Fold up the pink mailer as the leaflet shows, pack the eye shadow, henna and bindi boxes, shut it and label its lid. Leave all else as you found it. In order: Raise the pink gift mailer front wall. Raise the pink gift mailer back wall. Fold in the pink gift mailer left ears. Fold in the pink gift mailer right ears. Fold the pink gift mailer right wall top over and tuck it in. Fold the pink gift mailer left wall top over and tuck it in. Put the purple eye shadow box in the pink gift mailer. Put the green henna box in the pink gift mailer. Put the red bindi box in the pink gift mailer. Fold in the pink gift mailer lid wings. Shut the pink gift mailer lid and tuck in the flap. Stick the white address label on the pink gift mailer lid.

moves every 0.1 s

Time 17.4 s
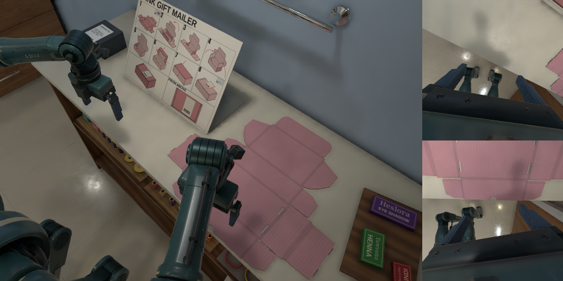C553 R500666322500600501587500450110e482615248 L423667398500600499587500452110e350626404

hold
R500497500 L500497500
R500491500e500491500 L500491500e500491500
R500483500e500483500 L500483500e500483500
R500477500e500478500 L500477500e500478500
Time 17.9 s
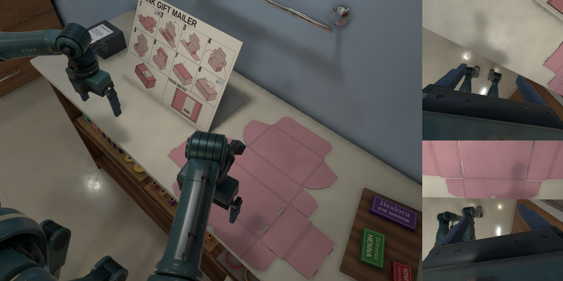C553 R500660322500600501587500450110e482611248 L423662398500600499588500452110e350622404

R500475500e500477500 L500475500e500477500
R500475500e500476500 L500475500e500476500
R500477500e500477500 L500477500e500477500
R500478500e500478500 L500478500e500478500
R500482500e500480500 L500482500e500480500
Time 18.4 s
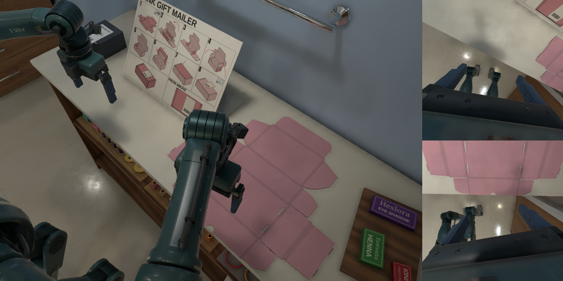C553 R500648322500600501587500450110e482598248 L423649398500600499587500452110e350610404

R500490500e501486500 L500490500e499487501
hold
hold
hold
hold
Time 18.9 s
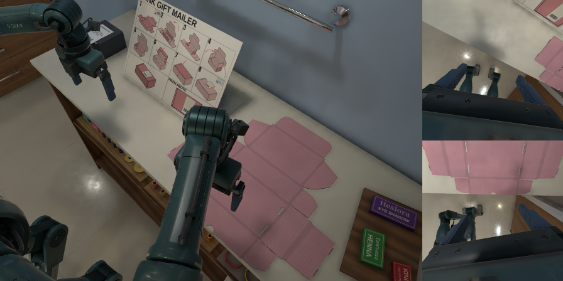C553 R500646322500600501587500450110e482595248 L423647398500600499587500452110e350606404

hold
hold
R501500501500499499500
R503501502501497498500
R506502502502495497500
R508502503503492496500
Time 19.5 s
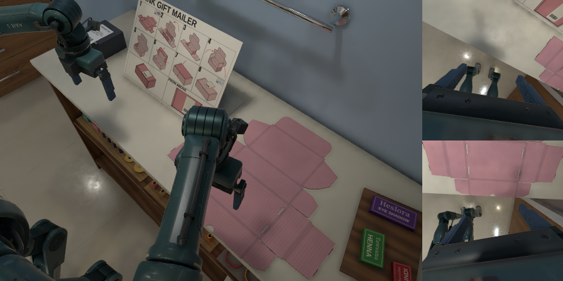C553 R502646322503600502589498454110e482595248 L423647398500600499588500452110e350606404

R510503505503490494500e499501498
R512504507503488492500e499499499
R514502508503486490500e499501497
R517502509504483489500e500504498
R518502510503481488500e500505497
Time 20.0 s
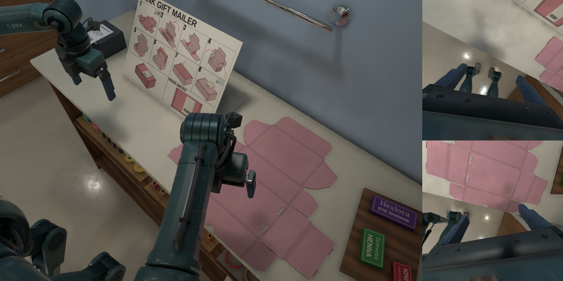C553 R509647326517598511596486477110e482596247 L423647398500600499587500452110e350606404

R519501512503479485500e500506497
R519499514502476483500e500506496
R519498515501474482500e500507496
R519496517500472480500e500506497
R518493519499470477500e500508497
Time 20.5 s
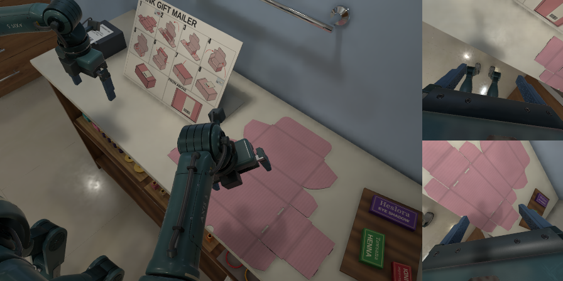C553 R520647334539588527587455521110e482600245 L423647398500600499587500452110e350607404

R516490521498469475500e500508496
R514488524497467472500e500509496
R511484527496466468500e501510499
R508479532496465464500e501512497
R504472535498466461500e501513498
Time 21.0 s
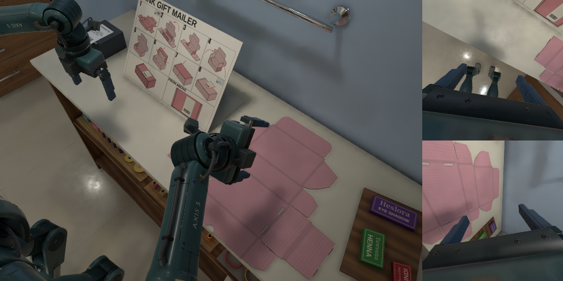C553 R527639348558562554522425563110e482605244 L423647398500600499587500452110e350606404

R498467536501470462500e502514501
R493462536505474464500e502512500
R489459533509477467500e502511501
R484459529510478469500e503512502
R478462525509479470500
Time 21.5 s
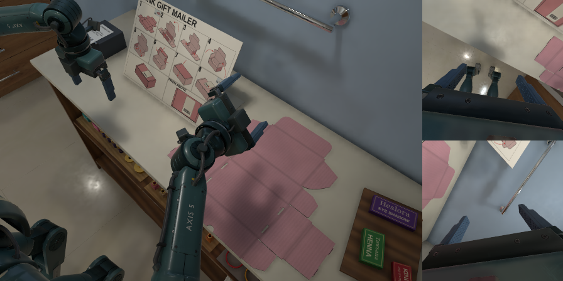C553 R522619365550516585443432546110e483612244 L423647398500600499587500452110e350606404

R471466523507479470500
R466475520504478470500
R462483517502478470500
R460493514499478470500
R459502512497479470500
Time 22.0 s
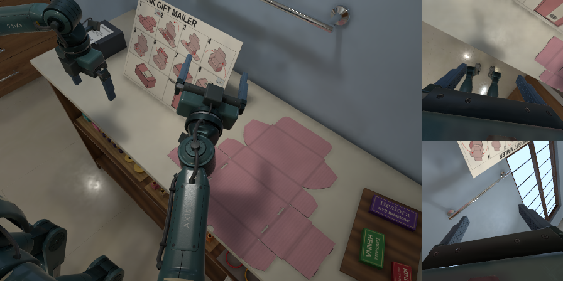C553 R503607375511492599403477509110e485618247 L423647398500600499587500452110e350606404

R461511510494480470500
R464521507491481471500
R470528504489483471500
R476533501487484472500
R483537499486486472500
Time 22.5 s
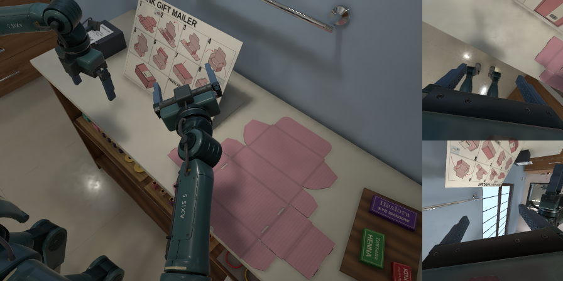C553 R485619378477514596408529474110e487621252 L423647398500600499587500452110e350606404

R491539497485488473500
R497539495484490475500
R504537493484492476500
R510535492484494477500
R515531491484496478500
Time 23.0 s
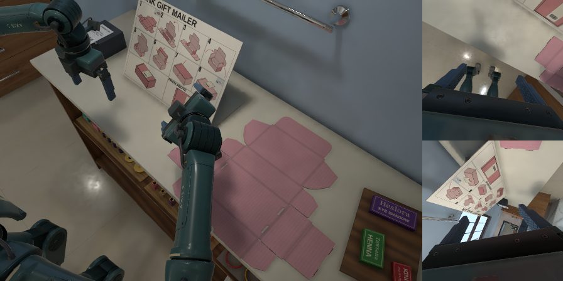C553 R485640375477552582436555446110e488623257 L423647398500600499587500452110e350606404

R518527490485498479500
R520523489486499480500
R521519489487499482500e502498506
R522515490488500484500e502497506
R521511490489501486500e502498508
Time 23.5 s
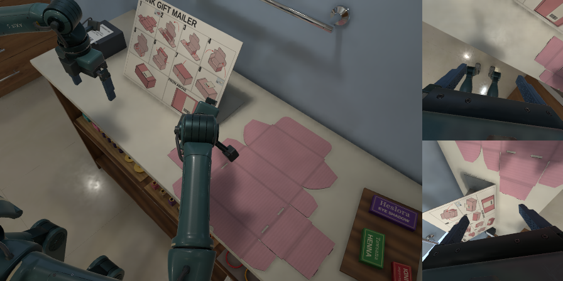C553 R496652369498576564459558430110e489623261 L423647398500600499587500452110e350606404

R520508491490502487500e502498507
R518505492491502489500
R515503493493502491500
R512503494495502492500
R509502495496502494500
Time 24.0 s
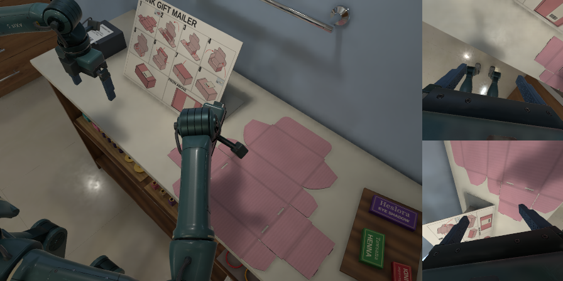C553 R505655365516584552467554423110e490623263 L423647398500600499587500452110e350607404

R507500497497501496500
R504500499
hold
hold
hold
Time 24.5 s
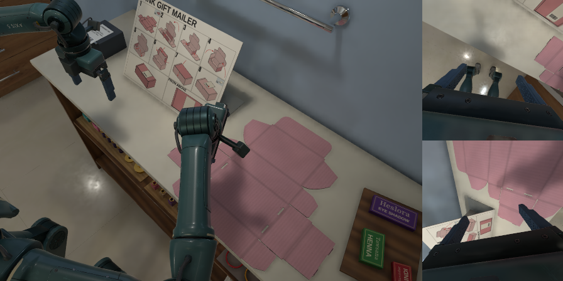C553 R507655364519585550468553421110e490623264 L423647398500600499587500452110e350607404

B501498494
B504492481
B508485465
R502501499500500500500 B511478450
B513474439
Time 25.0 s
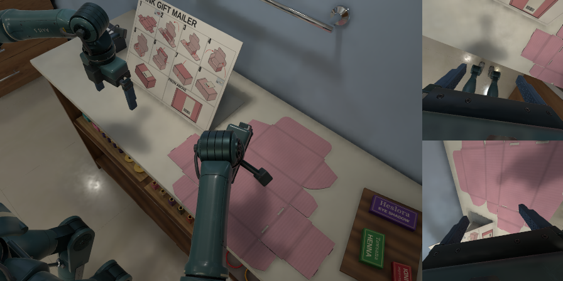C553 R522655345526585547459553426110e493623251 L443647389500600499581500441110e367607404

B513472434
B513472433
B513473437
B511477447
B508482458
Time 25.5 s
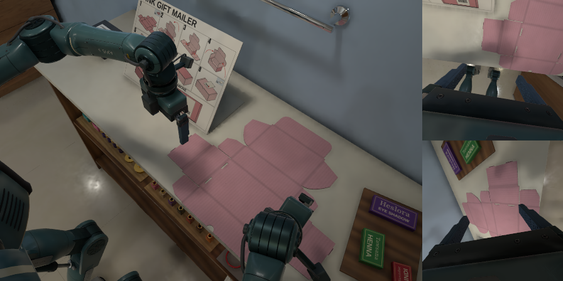C553 R545656304535585540443553437110e494623218 L478647365499600500565500424110e408607397

B505490474
B502497490
hold
hold
L500500499
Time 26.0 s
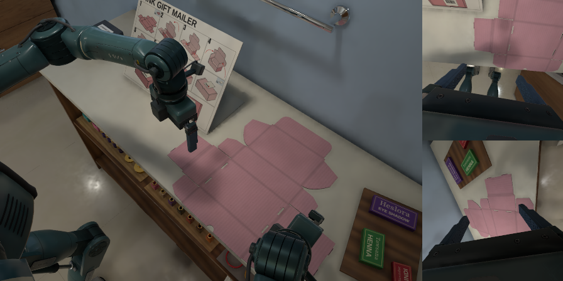C553 R546655298537585538441553439110e493623212 L481647362500600500563500422110e416607395

hold
hold
R502501502500500500460 L501501501500499500460
R511504509500500500460 L504504505500492498460
R522509517500500500460 L509508511500483495460
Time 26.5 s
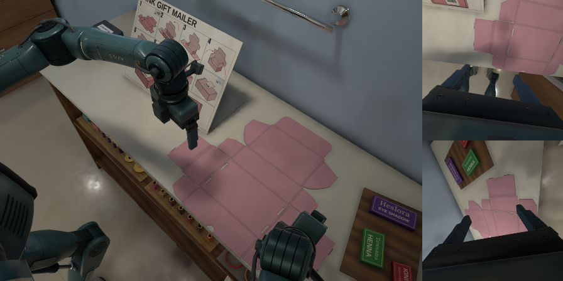C553 R550657301537585539441553439096e494623214 L482648363502600500569499428092e416607395

R533515526500500500460 L513512517499475493460
R539520531500500500460 L515514519499470492460
R540526532500500499460 L516515520500467492460
R538531530500501499460 L515516520500466491460
R532539526499501499460 L514517519499467491460
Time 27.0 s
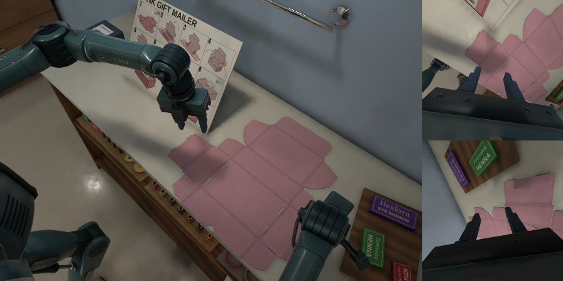C553 R570670317536585538441553439051e503631236 L491656373516599505597485479047e413611398

R526544520499500499460 L514517519499468491460
R516541512500500499460 L515518520500467491460
R508531505501500499463 L515520520500467491467
R502517501 L514523520500467491500
L513528521500467491500
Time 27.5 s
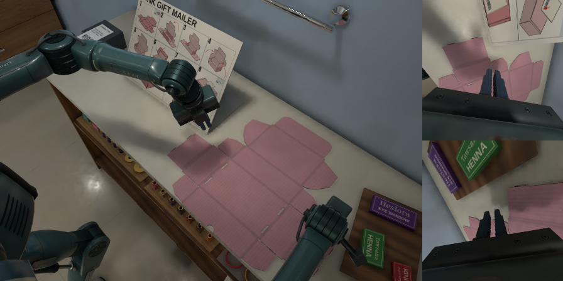C553 R576687322537585539441553439006e503637247 L498668385525595518587470539002e413617398

L513536520500469491500
L512543518500473492500
L508539512500482495500
L504530506500491497500
R500500500 L501516502
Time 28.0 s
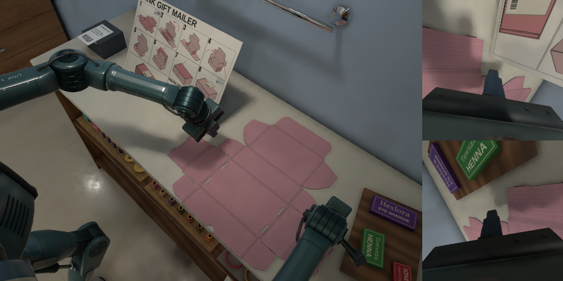C553 R576687322537585538441553439000e503637247 L503687392526593527564462567000e416627394

hold
hold
hold
R500510497 L500509500
R500518494 L500517500
R500517494 L499517499
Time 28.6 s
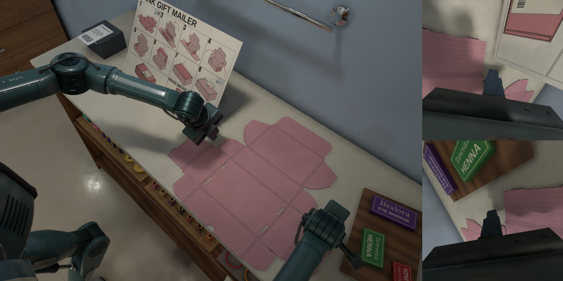C553 R576691320537585538441553439000e503639247 L503691392526593527564462567000e416630394

R498511495 L498510498
R493505493500501500500 L494504495
R488502488500502500500 L491503491499501501500
R480501481500503501500 L488503488499504501500
R474502474500505501500 L486503486499506501500
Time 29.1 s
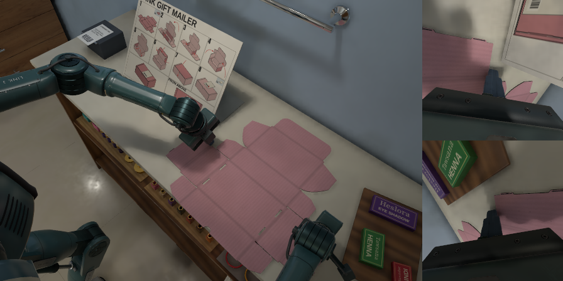C553 R571693315538584538440554441000e501639238 L500693389527592526566462565000e414631396

R471502472500506501500 L485503486500506501500
R471502474500506501500 L486503487500506501500
R475502479499505501500 L488503489499505501500
R481501485499503500500 L491502493499504501500
R491497493500502500500 L496497497
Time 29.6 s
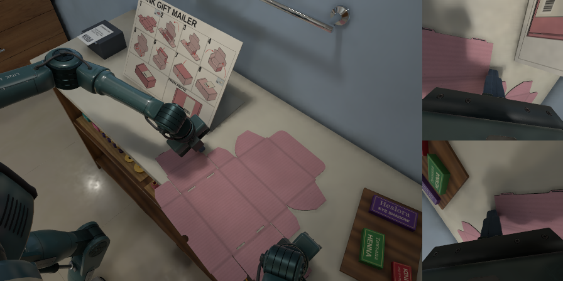C553 R557693302542584533434554447000e496636221 L493693383530592523572462558000e410630400

R497490501500500502540 L500491497500501501540
R490477514503497510540 L497477485501500498540
R477469525507495519540 L491468468503500496540
R468477533509494525540 L487473454504500495540
R464490538510493528532 L486485446504500495534
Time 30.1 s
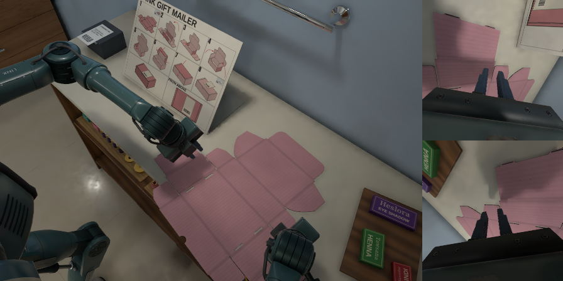C553 R547682311518589543425541447026e498634225 L490682370534590527571457556025e411625400

R463498540511492530500 L485494444505499494500
R463501540512492530500 L485496443505499493500
R463504540511492530500 L485498442505500494500
R466505538510492528500 L485501444505500494500
R473509530509494522500 L485503444504500494500
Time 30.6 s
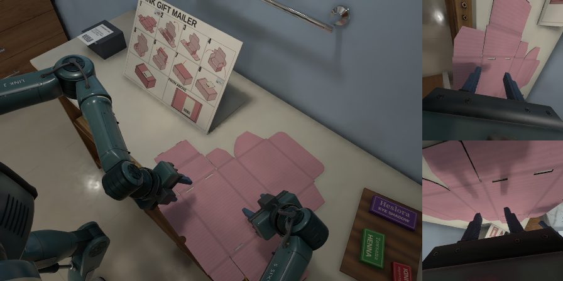C553 R528683333463572558420508440049e501643243 L482680339545582536564443551050e423626385

R481512520506497515500 L485505446504500494500
R490509510503498508500 L488509457504500496500
L493512472502500497500
L497508487
L499503496
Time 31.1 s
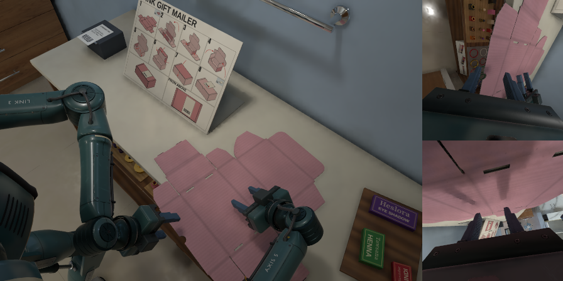C553 R522686338451563561422500438049e500648249 L477684319550577540560436548050e430630369

hold
hold
R501509500 L506511505
R501516500 L511521511
R500516500 L513522512
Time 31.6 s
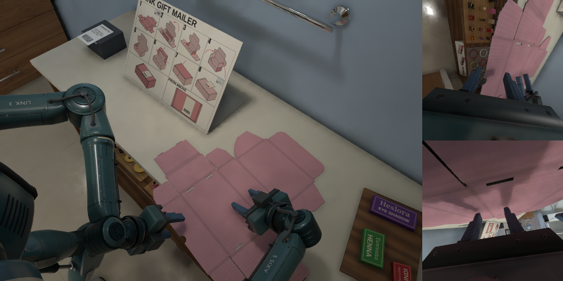C553 R523691338452563561422500438049e499649250 L480690322550577540560436548050e429632369

R500511500 L512516510
R499509500 L509508507
R500512499 L505501504
R500513499 L503493502
L502487501
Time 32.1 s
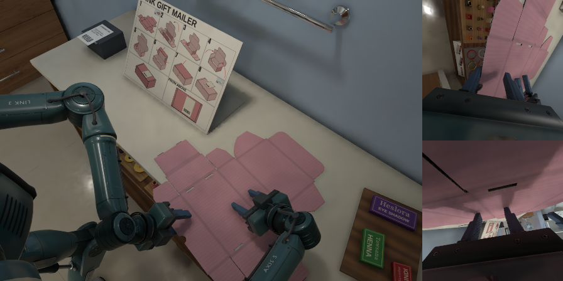C553 R523691339451561562422500438049e499650251 L483691324550577540560436548050e429633371

L503483502500500501500
L506481504499500502496
L510480507497500504500
L514480511495500506500
L517483514493500509500
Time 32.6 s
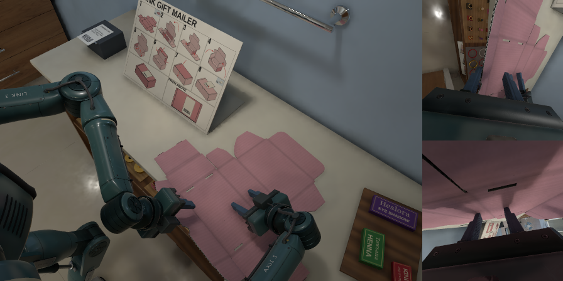C553 R523691339451561562422500438049e499650251 L486681327544583534565445552047e428627374

L520487516492500511500
L521492517491499512500
L521497516491499512500
L521502516491500511500
L520506516492500510500
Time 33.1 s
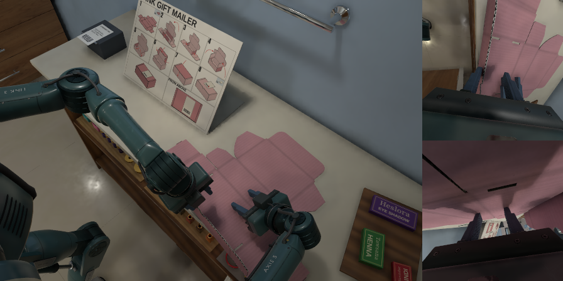C553 R523691339451561562422500438049e499650251 L496678335524595518574470560047e428626376

L518510515492500510500
L517512514493500509500
L515514512496500506500
L512514510497500504500
L508510507
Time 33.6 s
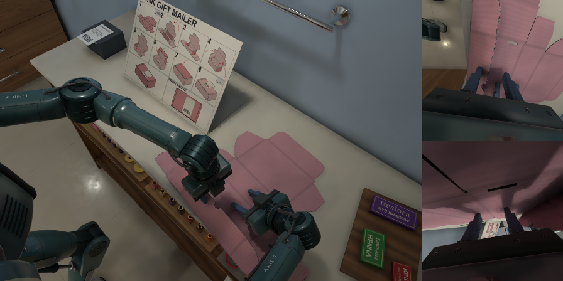C553 R523691339451561562422500438049e499650251 L503683340511599508577487562047e430628370

L503506503500500501489
L494500496499500502500
L486496489497500504478
L479495484497500503500
R500512498 L477498482499500502476e495508509
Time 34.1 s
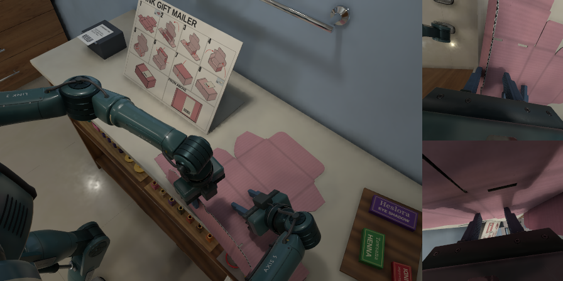C553 R523691339451561562422500438049e499650251 L496682335507600505578492562045e429628372

R500509498 L480502484e496508506
R500506498 L486504488499500501460
R500503499 L492504493
R500501499
hold
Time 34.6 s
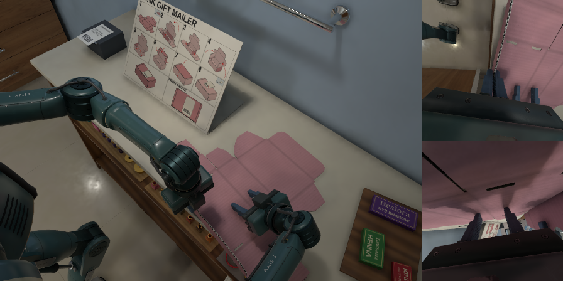C553 R523691338451562561422500438049e499649250 L490683330506600504578493562003e428631374

hold
R500501500
hold
R501499499
R505489493
R510476487499501501500
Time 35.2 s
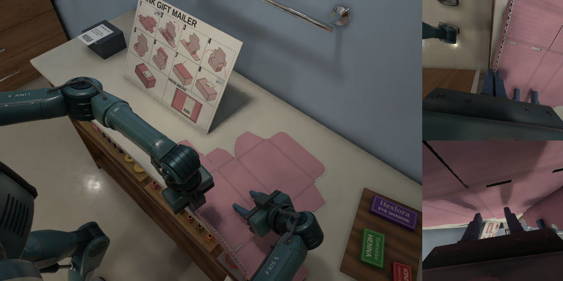C553 R524688336452563561422500438049e499648249 L490683330506600504578493562003e428631374

R514464480498502505500
R515458473497502509497 L499499500
R513458469494505516500 L494492499499500502500
R509461468491507523500 L488484498498500503500
R505470472489508528500 L482476497497500504500
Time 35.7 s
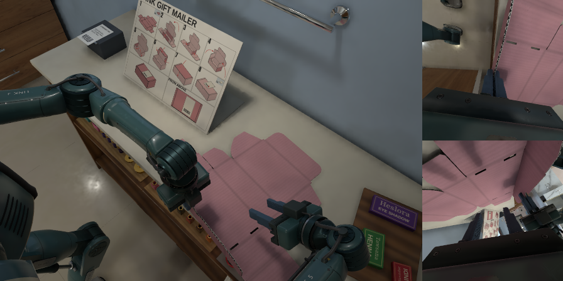C553 R531666321440554559421470447046e502639245 L487678330503600502578496562003e427629376

R500480477488509530500 L477470496496500505500
R497489481488509530500 L474466496495500507500e497483512
R496493483488510530500 L472463495495500507500e497476512
R495497486488510530500 L470461495495500507500e495469514
R495499487489509530500e498505496 L470462495495500507500e493468513
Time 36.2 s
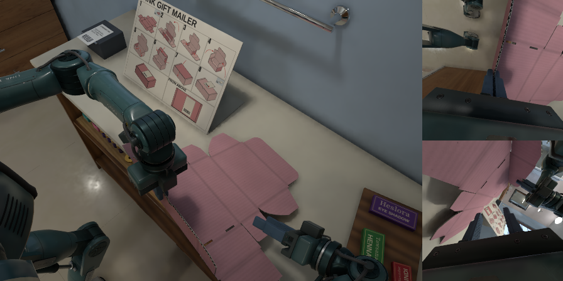C553 R529661311427528562446421472046e502640244 L472658327492599493578510562003e425619383

R495501487489509530500e496509490 L472465495495500507500e493472511
R494504487488510530500e495513485 L475468496495500507500e492473508
R493511488488510530500e491515482 L480474496496500506500e492477505
R493517491489509529500 L485480497497500504500e495483504
R494523495492506521500 L491490498
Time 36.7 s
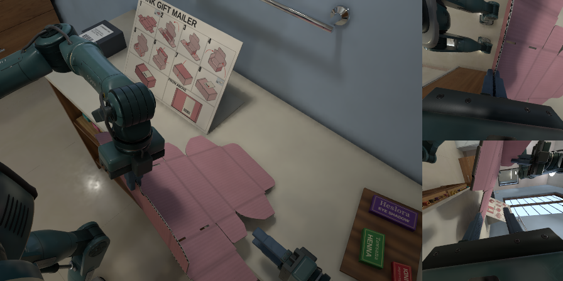C553 R526667305430502571494400498046e498646237 L461644325483598486576522561003e421605387

R495524500496503511500 L498497500499500501500
R496516502
hold
R500501499
hold
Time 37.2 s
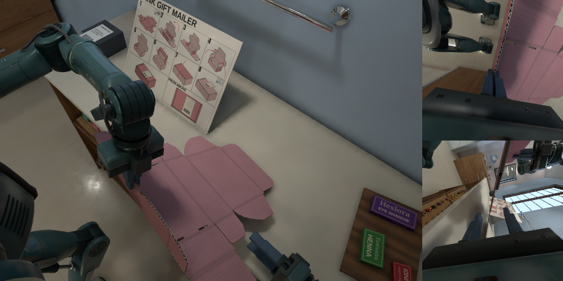C553 R524672305431500572500400500046e497650237 L461644325483597486576523561003e421605388

hold
R492500510500498500500
R482499521500495500500
R474500530500491500500
R471500534500490500500
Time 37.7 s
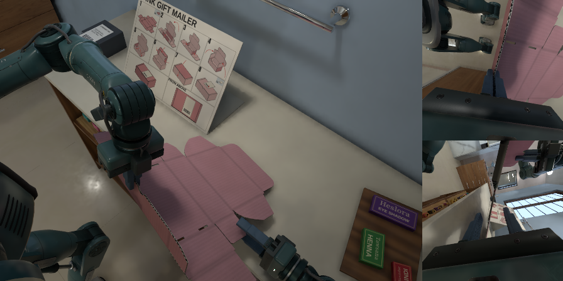C553 R516672315424500565500400500046e497651240 L461644325483597486576523561003e421605388

R474499529500492500500
R482499520500494500460
R490500511500497500460
R497500503500499500460
R500500500500500500467
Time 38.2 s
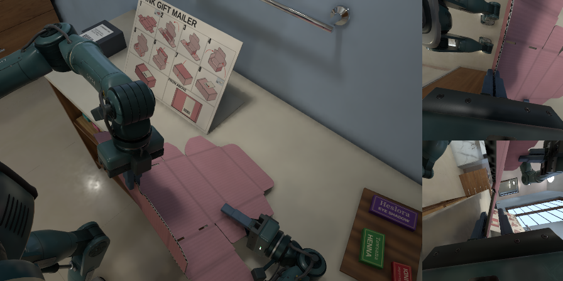C553 R509672323420500560500400500019e497653245 L461644325483597486576523560003e421605388

hold
R500500500
hold
hold
hold
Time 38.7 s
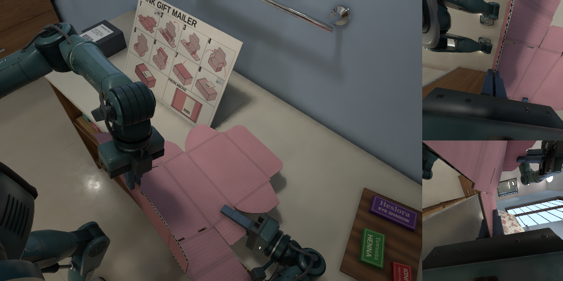C553 R509672323420499559502400500002e497653245 L461644325483598487576522561003e421605387

hold
R503500500501500497500 L499499500
R508492504504500494500 L501506501501500498500
R512486509508500489500 L502514503503500496500
R513491511513500482500 L505521506504500495500
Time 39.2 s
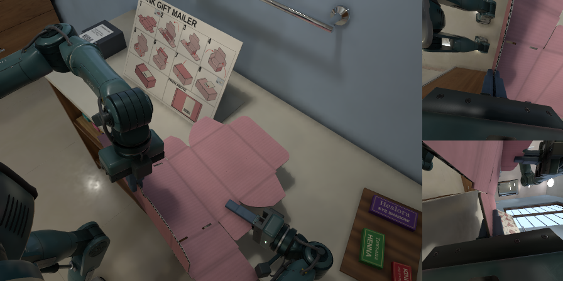C553 R512668325420503560490401492002e498651248 L462648326487599489577517561003e421606388

R511501512518500477500 L507527509505500494500
R507507514521500473500 L506530513505500494500
R503509516521500472500 L504529517504500495500
R499509520522499472500 L502528522504500495500
R496509523522499472500 L500528525504500495500
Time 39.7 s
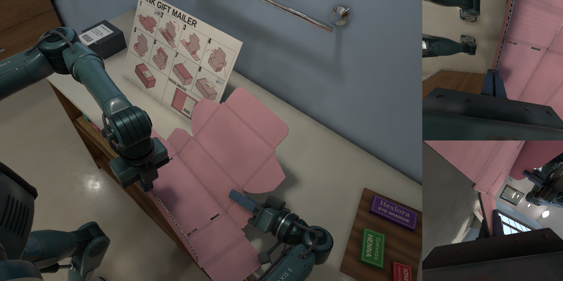C553 R515672335425517564446427457002e499651253 L464665336498600498578503562003e418611393

R493510523520500474500 L499526528503500496500
R492511524519500476500 L498524529503500496500
R491511524518499477500e497506502 L497522529
R490510524516499479500 L497519528502500497500
R490510522514500482500 L496516526
